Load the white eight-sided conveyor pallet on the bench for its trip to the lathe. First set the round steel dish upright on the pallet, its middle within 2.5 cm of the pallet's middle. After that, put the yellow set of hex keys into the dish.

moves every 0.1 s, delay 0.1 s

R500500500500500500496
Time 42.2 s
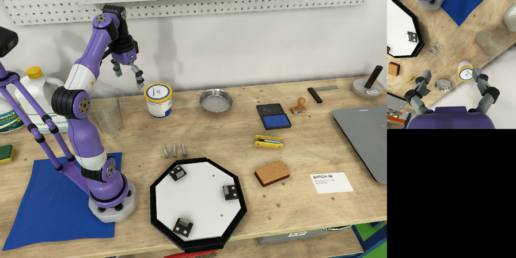C548 R449623414500600500421500562082

R504504504
R510512510501499500493
R518520517502494500500
R525527523503489498500
R528530526504485497492
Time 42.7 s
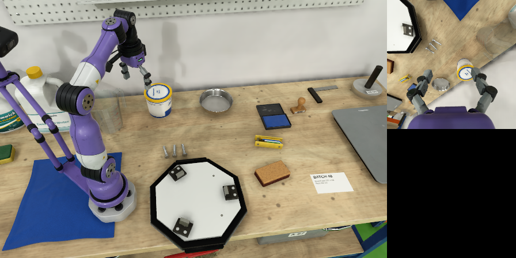C548 R455630420500600502418499557075

R528531527504483496492
R529531527504482495500
R530530526504482493496
R529530525503482492500
R528530525501483491496
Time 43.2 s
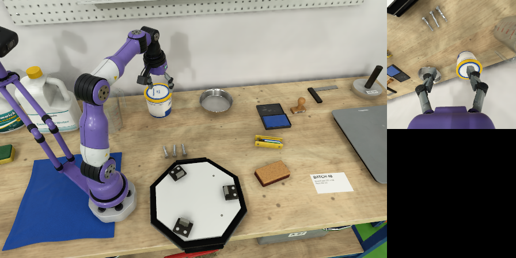C548 R472649435508599509403505524063

R527529525501483491500
R526528525500483491497
R526528525499483490500
R526528524499483490496
R526529523498483490500
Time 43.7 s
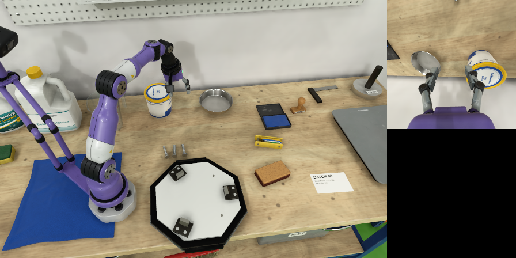C548 R485663448519597511402520495054

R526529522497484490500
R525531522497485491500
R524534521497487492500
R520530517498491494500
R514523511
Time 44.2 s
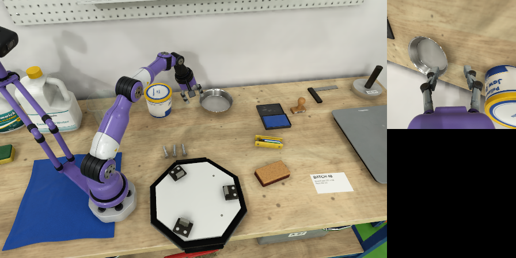C548 R499680459530595512411532468052

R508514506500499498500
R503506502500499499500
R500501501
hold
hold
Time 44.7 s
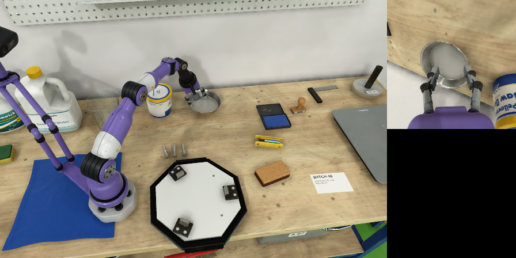C548 R502685461532594512412534466052

hold
R499500499500499500500
R495499495500495500500
R491498491500490500500
R488497489500486500500
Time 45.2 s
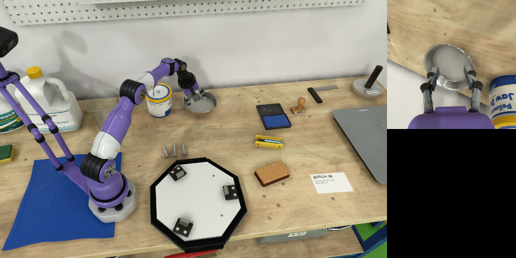C548 R500685460531594514414534461052

R488498489500484500500
R488500489500484500500
R487501489500484501500
R488501489500486501500
R490502490500489500500
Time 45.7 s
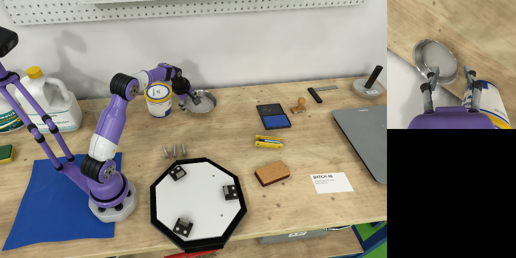C548 R493685453525594524431535436052

R494502494499494500500
hold
hold
R501500498500495500500
R501500495500489500500
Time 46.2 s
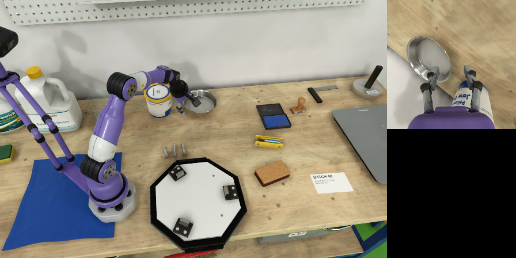C548 R491685451524594525435534432052

R502500494500488500500
R502500495500489500500
R501500497500493500500
hold
hold
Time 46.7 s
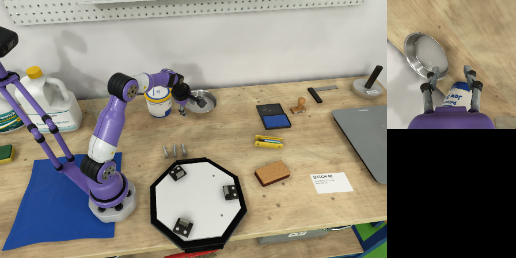C548 R492685449519594528449534421052

hold
hold
R501500500
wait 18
R503514507
R506526513
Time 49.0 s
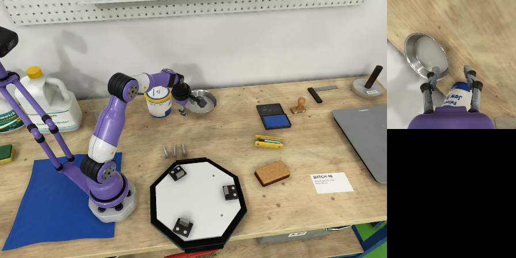C548 R493688450519594528448534421052

R505524511
R503515507
R502507504
hold
hold
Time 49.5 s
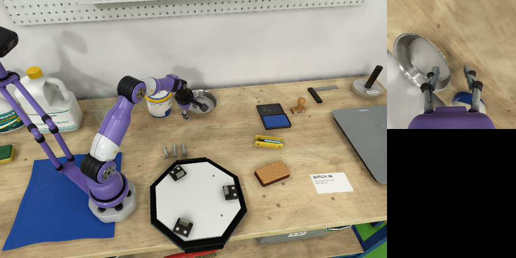C548 R495695454519594528448534421052

R500500500500500500460
R500500500500500500460
R500501500500500500460
hold
R499500500500500500460
R499500500500500500472
R500500500
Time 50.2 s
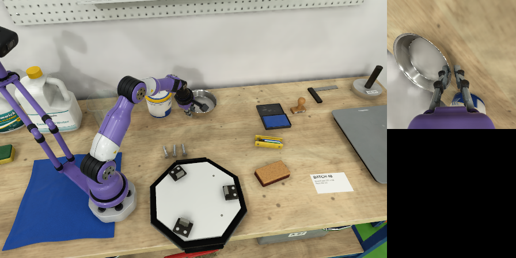C548 R494695454519594529448534421011

hold
hold
hold
R500499499
R500490498
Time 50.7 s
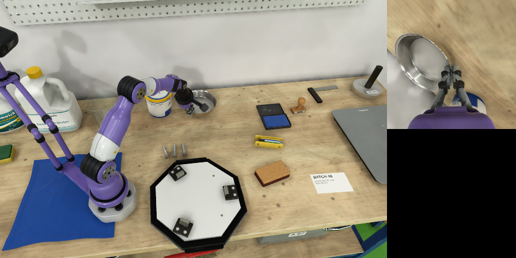C548 R495695454519594529448534422002

R500480496500501500500
R501474490501507500500
R501474483501512500500
R502480480501516500500
R502486480501518499500
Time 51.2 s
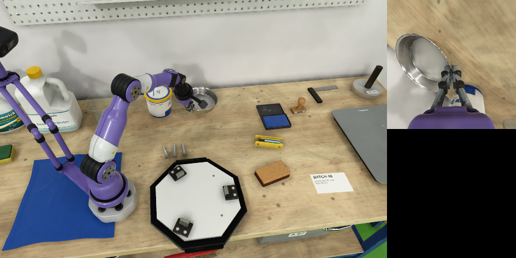C548 R495684448522594526439534429002

R502491480500518499500
R502493480500518499500
R502494480500519500500
R501494481501519500500
R501495480501518499500
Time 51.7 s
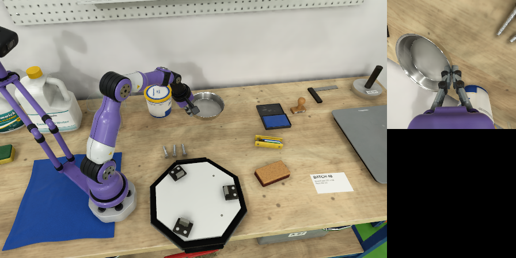C548 R495680438529594517420534451002

R501496480500518499500
R502496480500518499500
R502497480500518499500
R501496480500518499500
R501496480500518499500
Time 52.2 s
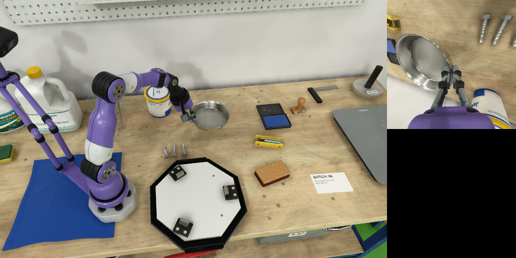C548 R496678425534594506407535485002

R501496479500518499500
R501496479500518499500
R501496480500518499500
R501497480500518500500
R501497480500518500500
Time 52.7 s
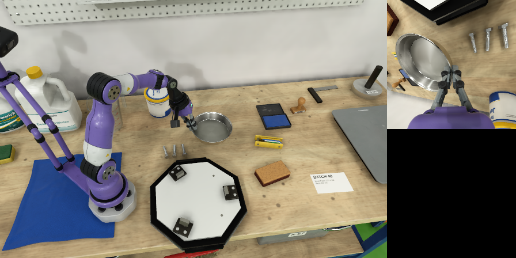C548 R496677415535594495408535515002

R500496480499518499500
R500496480499518499500
R501496480500518499500
R501496480500518499500
R500497480499518499500
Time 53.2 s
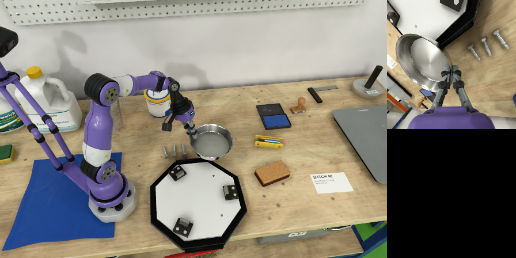C548 R497675403530594482420535549002

R500497480499517499500
R501496480499517499500
R500496480499518499500
R500496480499518499500
R500497480499518500500
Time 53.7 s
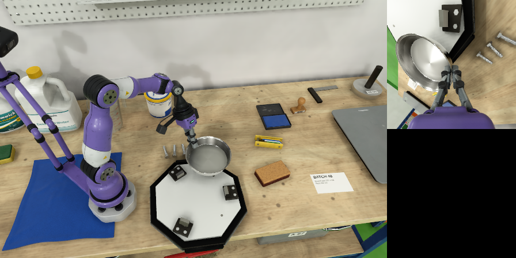C548 R497673393523593473439536571002

R500497480499518500500
R500497479499518499500
R500497478499518499500
R501499474499517499500
R500501471499515500500
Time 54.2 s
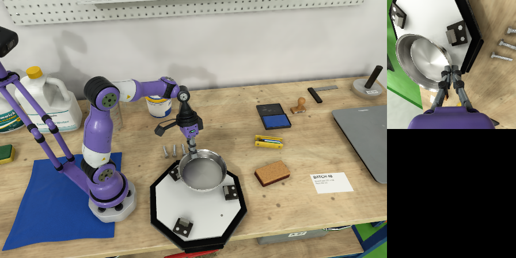C548 R497672381513593467467536587002

R500505476499510500500
R500509484
R500506492
hold
hold
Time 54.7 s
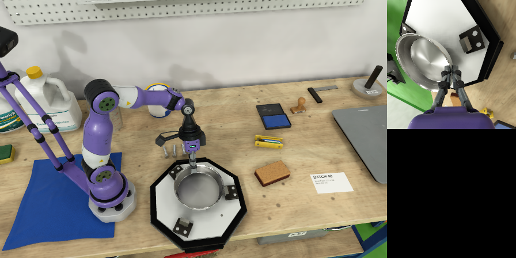C548 R497675370507593465481536591002

hold
R500505500
R499511500
R497514500
R497513500
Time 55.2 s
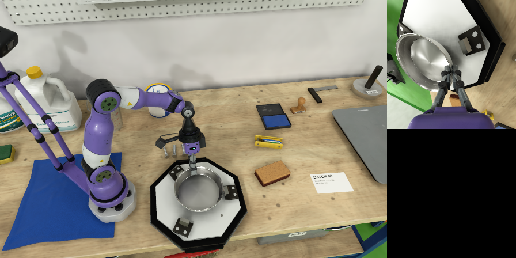C548 R496678370507593465481536591002

R498509500
R499506500500500500514
hold
hold
hold
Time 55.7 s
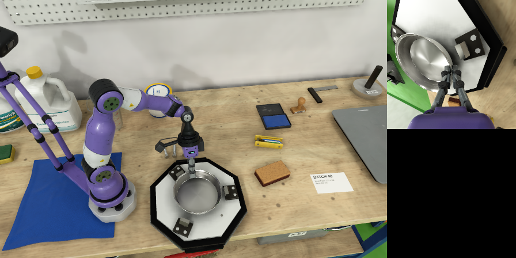C548 R496682370507593465481536591002

hold
hold
hold
hold
R499491504502502501500
R499482508504504501500
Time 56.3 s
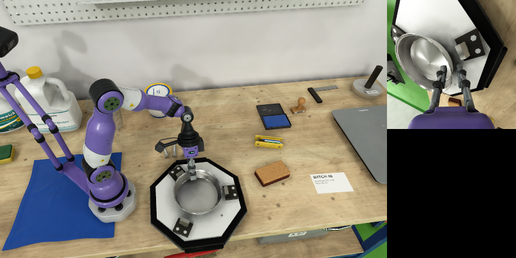C548 R495682370507593465481536591020

R502481510505504501500
R506484512505503500500
R517491518504502496500
R529497524504502492540
R537502527504501489540
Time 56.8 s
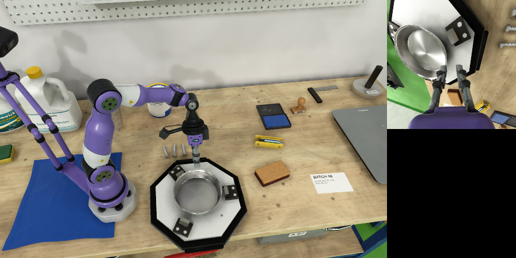C548 R501674378508596473487528595020

R541505529504500485540
R543507529505500484540
R544508529505500484540
R544509529505500483539
R544509529506500483500
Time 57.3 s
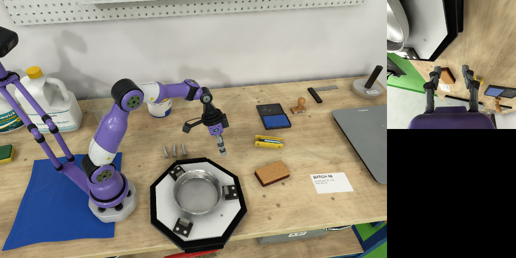C548 R526678395536591480496523597060

R543509529507500484500
R543510529507500484500
R543510529508500484500
R542511528509501486500
R539513526509502489500
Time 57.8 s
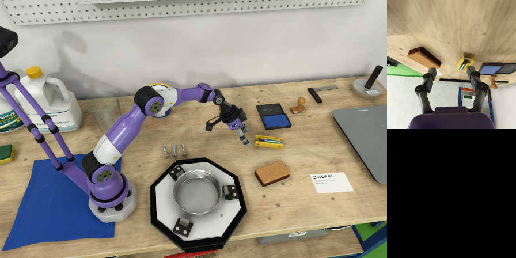C548 R547683409557581490502511599064

R535514523508502492500
R524514515506502496500
R514512508504501498500
R507507504
hold
